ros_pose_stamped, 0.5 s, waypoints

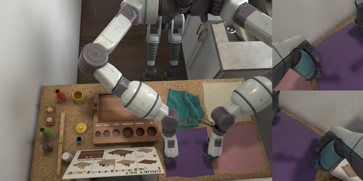R 827 -83 29, -1 1 -100, 100 -1 -1, 26, tips 22 35 153, 30 82 154, 6 81 155. L 829 121 34, 0 0 -100, -100 1 0, 25, tips 21 -35 153, 30 -81 154, 6 -81 154. Base. Camera 992 -303 1214, -40 4 -91, 3 100 3
right_pose: {position: {x: 0.8271, y: -0.0826, z: 0.0289}, orientation: {x: -0.712, y: -0.702, z: -0.002, w: 0.006}}
right_gripper: {position: 0.0262}
right_thumb: {thumb_x: 0.0216, thumb_y: 0.0349, thumb_z: 0.1529}
right_index: {index_x: 0.0297, index_y: 0.0816, index_z: 0.1544}
right_middle: {middle_x: 0.0059, middle_y: 0.0813, middle_z: 0.1546}
left_pose: {position: {x: 0.8292, y: 0.1208, z: 0.0337}, orientation: {x: -0.704, y: 0.710, z: -0.001, w: 0.002}}
left_gripper: {position: 0.0254}
left_thumb: {thumb_x: 0.0214, thumb_y: -0.0352, thumb_z: 0.1529}
left_index: {index_x: 0.0296, index_y: -0.0810, index_z: 0.1541}
left_middle: {middle_x: 0.0059, middle_y: -0.0809, middle_z: 0.1544}
base: {forward: 0.0000, left: 0.0000, turn_left: 0.000}

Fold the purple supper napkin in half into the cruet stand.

right_pose: {position: {x: 0.8266, y: -0.0827, z: 0.0164}, orientation: {x: -0.712, y: -0.702, z: -0.007, w: 0.002}}
right_thumb: {thumb_x: 0.0216, thumb_y: 0.0350, thumb_z: 0.1529}
right_index: {index_x: 0.0298, index_y: 0.0817, index_z: 0.1545}
right_middle: {middle_x: 0.0059, middle_y: 0.0820, middle_z: 0.1544}
left_pose: {position: {x: 0.8277, y: 0.1212, z: 0.0185}, orientation: {x: -0.704, y: 0.710, z: -0.001, w: 0.004}}
left_thumb: {thumb_x: 0.0214, thumb_y: -0.0351, thumb_z: 0.1529}
left_middle: {middle_x: 0.0060, middle_y: -0.0810, middle_z: 0.1544}
